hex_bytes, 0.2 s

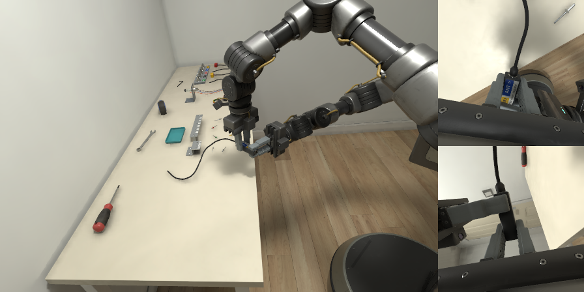R 50 480 627, -85 0 -53, 0 100 0, 19. L 21 475 659, 0 100 1, 75 0 66, 24. Camera 606, -7 58 81, 99 13 0

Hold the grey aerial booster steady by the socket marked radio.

800800800800800800FFE8017FF805800800800FFF
